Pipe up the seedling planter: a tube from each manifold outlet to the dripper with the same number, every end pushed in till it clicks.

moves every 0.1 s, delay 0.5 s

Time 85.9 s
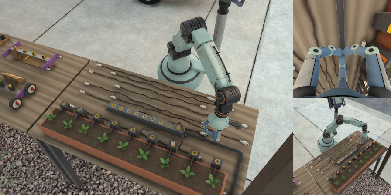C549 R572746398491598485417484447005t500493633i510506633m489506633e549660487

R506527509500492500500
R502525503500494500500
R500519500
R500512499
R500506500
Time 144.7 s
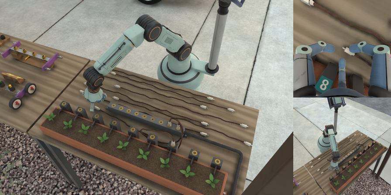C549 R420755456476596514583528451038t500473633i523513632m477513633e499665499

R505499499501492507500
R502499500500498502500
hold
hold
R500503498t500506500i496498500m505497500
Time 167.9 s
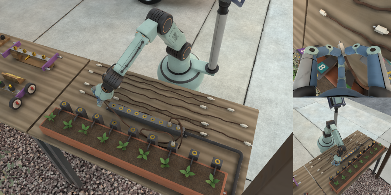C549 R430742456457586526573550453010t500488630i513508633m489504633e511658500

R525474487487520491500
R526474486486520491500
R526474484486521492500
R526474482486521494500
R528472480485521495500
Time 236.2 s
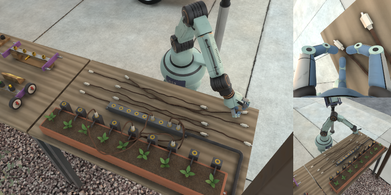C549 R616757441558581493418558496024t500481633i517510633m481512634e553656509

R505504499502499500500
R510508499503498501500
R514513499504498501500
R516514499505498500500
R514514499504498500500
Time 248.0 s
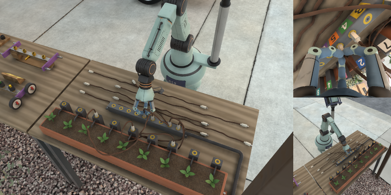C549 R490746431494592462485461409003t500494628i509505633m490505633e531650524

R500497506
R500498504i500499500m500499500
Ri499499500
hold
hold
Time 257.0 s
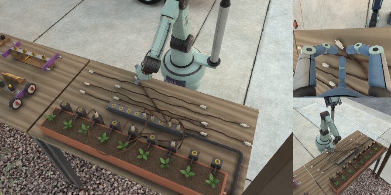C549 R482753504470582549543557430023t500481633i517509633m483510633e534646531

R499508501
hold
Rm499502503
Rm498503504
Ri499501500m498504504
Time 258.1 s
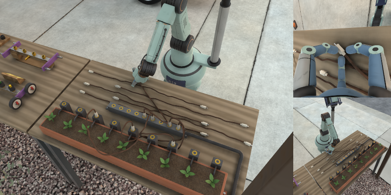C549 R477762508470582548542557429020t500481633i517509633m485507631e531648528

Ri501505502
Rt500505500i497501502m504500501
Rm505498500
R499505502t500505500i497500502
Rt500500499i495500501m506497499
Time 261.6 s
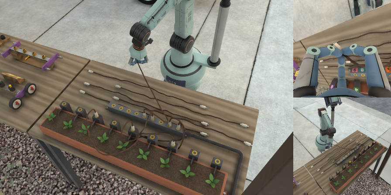C549 R481718500489596524521526406003t500492630i510503633m491504632e545641548

R515457459485509499500
R516462458486507500500
R517465456486507500500
R518467456487506500500
R519469456488505501500
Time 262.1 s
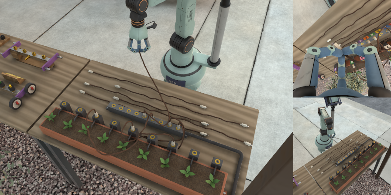C549 R486688485498600493499493400003t500492629i510503633m491504633e548641550

R520472456488505502500
R521474455488505501500
R522478456489505501500
R523483456490505501500
R524489455490505501500
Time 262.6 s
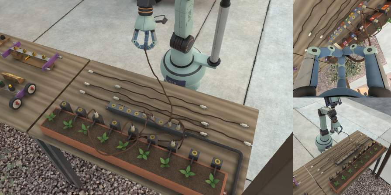C549 R495666461495595468485467407003t500492629i510503633m491504633e543642546

R525498453492505500500
R525507454494504500500
R526518454495504499500
R527527457497504497500
R526537461500503496500
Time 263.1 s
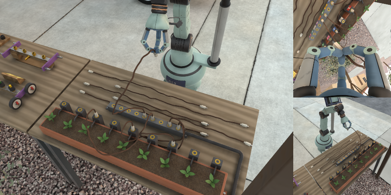C549 R505653436487586451478450416002t500492629i510503633m491504633e538644536

R525545463502502496500
R524550467503502495500
R523552471503502494500
R522553472504502494500
R522554471504502494500
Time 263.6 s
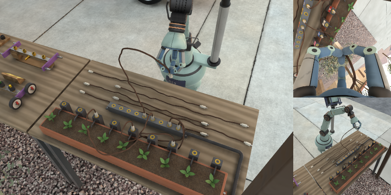C549 R519658410484581444470442424002t500492629i509503633m491503633e539650520

R522555469504502494500i492498495m508497495
R521553469503502494500t500500501i493498496m507498496
R519549471503502495500
R515544475502502495500
R509536480501501497500
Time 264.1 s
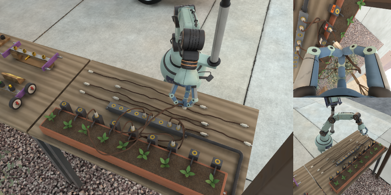C549 R531686392490586450461450422002t500492629i509503633m491503633e541658506

R504531484
R502524488500500499500
R500517491
R498508495
R499503499
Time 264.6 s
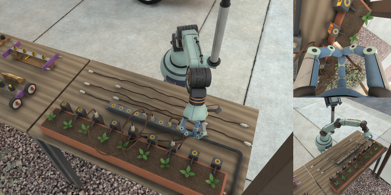C549 R542714376497590456453460421002t500492630i509503633m491503633e544674489

hold
hold
hold
R500504500495500503500
R500508501492500505500t500501500m508497495
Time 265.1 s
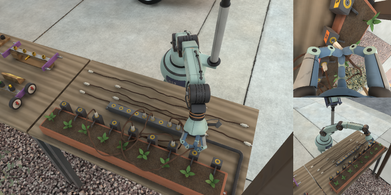C549 R542726369499590457452461421002t500492630i509503633m491503633e544682483

R500507501494500503500i492498495
R498507498t500502500i491497494m509497494
R496507497t500501500i492498495m508497495
R497506498501499501500
R501504501505499504500
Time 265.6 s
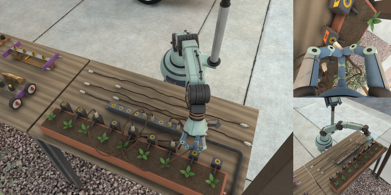C549 R542727369497589454453458422002t500492630i509503633m491503633e544679485

R506502503509499507500
R509501504511499508500
R510503505512499508500t500502500i491496494m509496494
R507504503508499505500t500502499i490495493m510495493
Rt500503499i489495493m511495493
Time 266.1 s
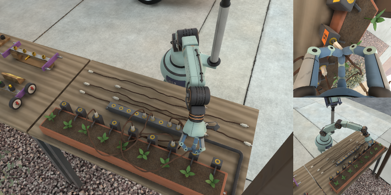C549 R541730369494586450455453424002t500493630i509503633m491503633e544676487

R500504501m511495492
hold
R500500499500500500500
hold
R500501500m512495492
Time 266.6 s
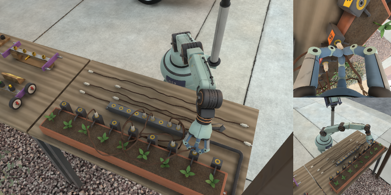C549 R544730371484592465461462416002t500493630i510504633m491504634e550690478

hold
hold
R501505500501500500500
R502508501
hold
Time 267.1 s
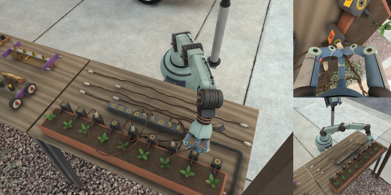C549 R544730371484592465462462416002t500494630i510504634m491504634e550690477

hold
hold
hold
hold
hold
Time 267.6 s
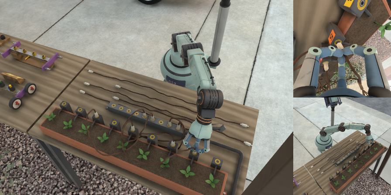C549 R544730371484592465462462416002t500494630i510504634m490504634e550690478

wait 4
R501508500
R502510501t500505496i485493488m516493488
R502511501t500507495i482491486m518491486
R502511500m519491485
R501512500
R501514499m519490485
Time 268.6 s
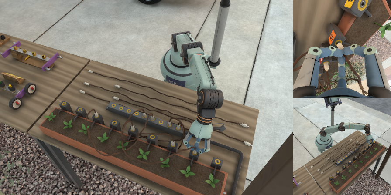C549 R544730371484592465462462416002t500494630i510504634m490504634e550689478

R501515499
R501516499
R501518499
R501519499
hold
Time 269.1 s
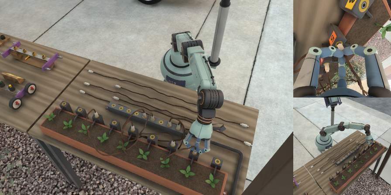C549 R545731372484592464462461416002t500495629i510505633m490505634e550687479

hold
hold
R500509498i482490486
R500502498t500501499i487493490m513493490
R500500498t500493502i498499496m502500496
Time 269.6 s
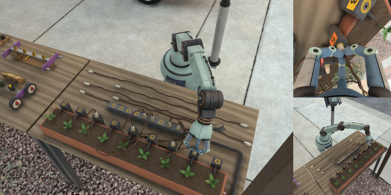C549 R545732372484592464462461416002t500495629i510505633m490505634e550686480

R500498499t500487504i506504499m495505499
R501497501t500487503i507506499m493507499
R501495503t500492502i508507500m493507500
R502496505i504503500m496503500
R502497505
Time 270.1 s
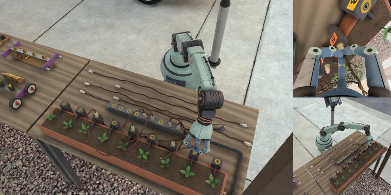C549 R545732372484592465462462416002t500494629i510505634m490504634e550688479

R501498504i500500501
hold
R500500500
Rm500499500
R501499500
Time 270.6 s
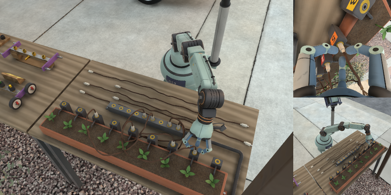C549 R546731372484593466462462416023t500481633i517510632m483510632e550686480

R502492503
R503484507501501500500
R504475512502503499500
R505471515503506498500
R506474525507512497500
R507481535510517495500
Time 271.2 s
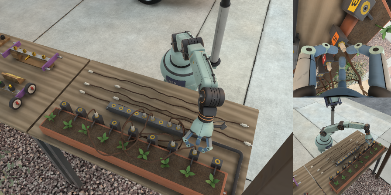C549 R546730373484593466462462416023t500481633i517510633m483510632e550685481

R506489540511520493500
R504496543511521492500
R504502544511521491500
R504505544510522490500
R503507544509522489500
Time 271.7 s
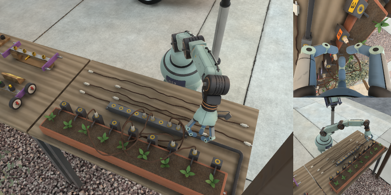C549 R549717382484595473452468418023t500481633i517510633m483509632e552683482

R503508544508521489500
R503509543507521488500
R503511543507521487500
R502512541505520487500
R503513542504521487500
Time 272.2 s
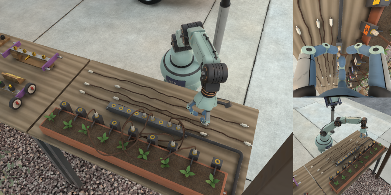C549 R553716405494600495420492440023t500481633i517510633m483509632e549669493

R503515543503521487500
R503517541502521487500
R504520540501521487500
R505524537500520487500
R506530529499520487500
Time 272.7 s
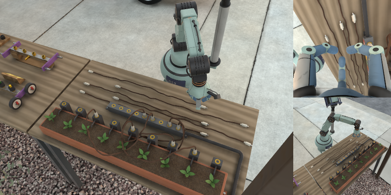C549 R556721429518598504405518476023t500481633i517510633m483509632e542654513

R506534518498519488500
R506534509498516491500
R505528503498511493500
R504521500499507496500
R502515499499504498500
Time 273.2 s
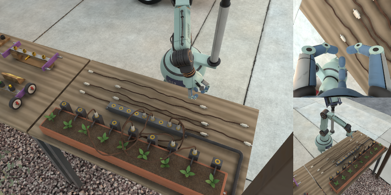C549 R560732451542590493411543515023t500481633i517510633m483509632e540644536

R502508499
hold
R500500500
hold
R500501500
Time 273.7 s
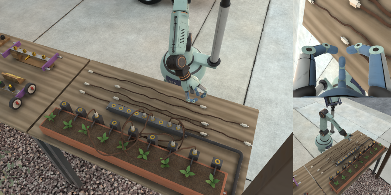C549 R563747455552582477425557535023t500481633i517510633m483509632e540644538

R502506498
R505512497500498500500
R507517496500497500500
R509520495500497500500
R509519495500498501500
R508517496500498500500
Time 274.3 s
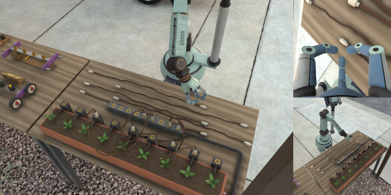C549 R564750454552582476426558535023t500481633i517510633m483509632e540644537

R505513498499499500500
R501508499
R500504500
Rm501501501
hold
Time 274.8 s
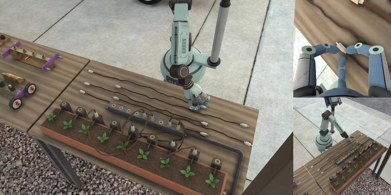C549 R568759452553582479424557532023t500481633i517510633m483509632e539647528

Ri500502501
Rt500505500i495499501m505500501
Rm505499501
Rt500505500i495499500m505499500
Rt500499500i495498500m505498500
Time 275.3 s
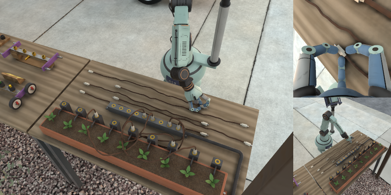C549 R568762452552582478424557531022t500481633i517508632m483508632e539648525

Rt500499500i495498500m501500500
Rt500500499i499500499m502500499
Rt500503498i496500497m504500497
Rt500505498i496499497m506499497
hold
R501499500t500503499
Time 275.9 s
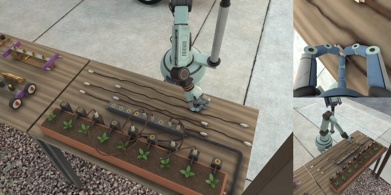C549 R569762452553582478424557531015t500484633i512507633m486507633e539648525

R500496500
R500491500t500501500i495498497m505498496
R500487500i495498496m505498496
R500485500t500501500i494497496m506497496
R500485499t500502499i493497495m506497496
R500491500m507497495
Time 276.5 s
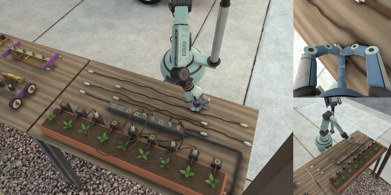C549 R569762452553582478424557531011t500486631i511506632m487506633e539648525

Rt500503499i492497495
R500500500i492497494m508497495
hold
Ri492496494
R500498500t500504498m509496495
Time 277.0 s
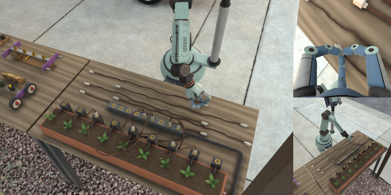C549 R569755451553582478424557531010t500486631i511505632m488506632e539646530

R500490500501498502500i492496495
R500481499501496505500
R499470498501493508500
R496461497501490511500
R488453492500487515500i492496495
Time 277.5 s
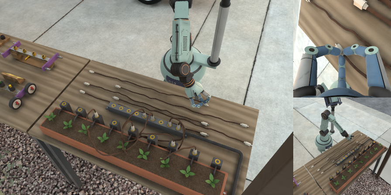C549 R569755451553582478424557531009t500487631i511506632m488506632e539646530

R480449487500485518500t500502500
R471452482499484519500
R464460478497483518500t500501501
R456474475495482518500t500501501i492497495m508498495
R449487472494482519500
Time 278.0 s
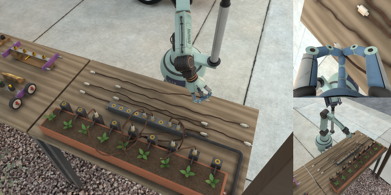C549 R568742451545588485415548524006t500489630i510505632m490505632e540644536

R447500471493482518500
R447509471492481518500m509497495
R449515473491482517500t500501501
R450519474489482516500
R458523477489483514500t500501500i491497494
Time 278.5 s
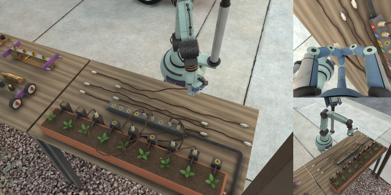C549 R549719442516598490401515494003t500492629i509504632m490504632e541645534

R468527482491485512500
R479530488492488509500t500501500
R488530493493491506500
R494525496496495504500
R497518497498497502500
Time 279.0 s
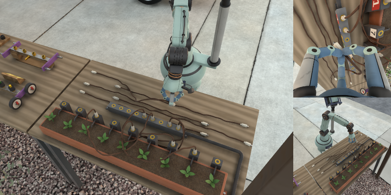C549 R519723427489597477410480462003t500492629i509504633m490503633e539647527

R499510499t500500501i493498496m507499496
hold
hold
hold
R500505499
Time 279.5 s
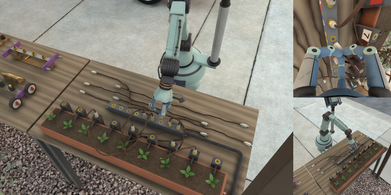C549 R508737421480590462423462449003t500492629i509504633m490503633e537649524

R500510499i492497495m508498495
R498510499
R496509499t500501500
R496509499i491497494m509498494
R497509500501500500500t500502500i490496494m509497494
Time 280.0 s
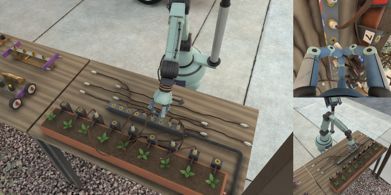C549 R508740421480590461424461448003t500492630i509504633m490503633e537649523

R502508500505499502500t500502499i490496493m510496493
R507506500509498505500t500502499
R510506501510498506500t500502499i489495493
R510504501509499506500
R506502501506499504500
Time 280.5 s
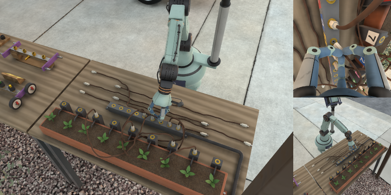C549 R507743420480590461424461449002t500492630i509504633m490503633e536650521

hold
R500502500501500500500
hold
hold
hold
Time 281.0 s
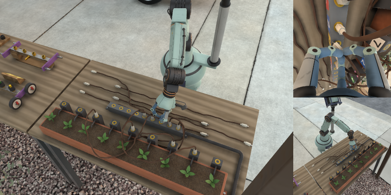C549 R510745421473592474428462441002t500493629i509504633m490503633e537652516

hold
hold
hold
hold
R500497500
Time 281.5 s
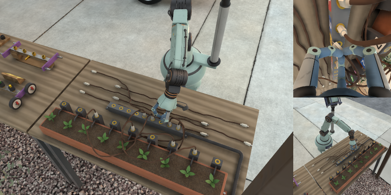C549 R511745421472593476429463440002t500493629i509504634m490503633e537653516

R499492500499500500500
R497490499495501497500t500501500i491496494m510497494
R494491500491502494500i492497495m508498495
R493492500489502493500i492497494
R494494500490502493500t500501500
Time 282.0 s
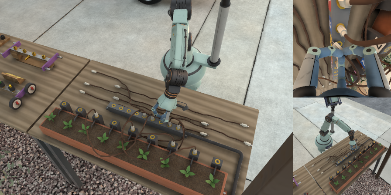C549 R511745421472593476429463440002t500493629i509504634m490503633e537653516

R496496500494501496500m509498494
hold
hold
hold
R501503501499500507500
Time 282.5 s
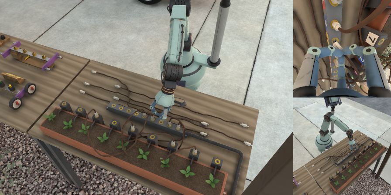C549 R509741421477591466425461446002t500493630i509503634m490503634e537650521

R502506501497500514500
R504506500495500517500
R503505500495500516500
R499505499497500510500
R495506498
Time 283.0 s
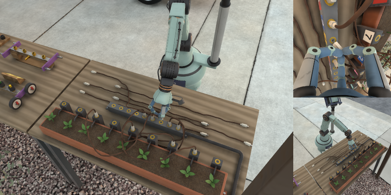C549 R507740421479590461424460449002t500493630i509503634m490503634e537649523

R493507499
R494506500501500499500
R499505500507500496500
R504505500513500493500t500502500i490496493m509497493
R508504500516499491500m510496493
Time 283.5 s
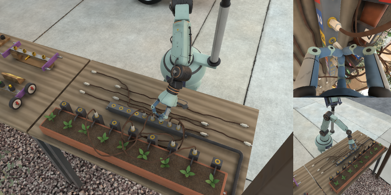C549 R508743421458579456436440452002t500493630i509503634m490503634e539649523

R510503500515499490500t500502499i489494492m511495492
R508504500510499493500
Rt500502499
hold
R502505501501500499500
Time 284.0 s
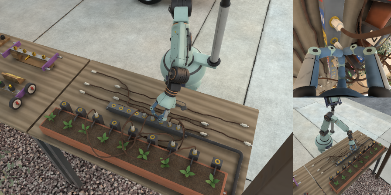C549 R507744421464587466432450446002t500494630i509505634m490504634e538651520

hold
hold
hold
hold
hold
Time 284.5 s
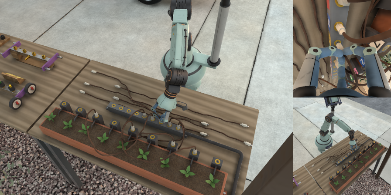C549 R510744421471592475430462440002t500494630i509505634m490504634e537653516

hold
R502507501t500503498i487493491m513494491
R503508502t500506496i483490486m517492486
R503510502m518491486
R503511502i482490485
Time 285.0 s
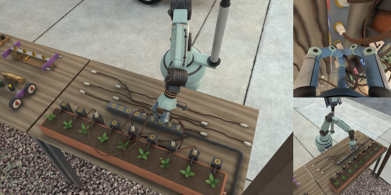C549 R510744421471592475430462440002t500494630i509505634m490504634e537653516

R502512501t500506496
R501513501m519491485
R501515500
R501516500
R501514500
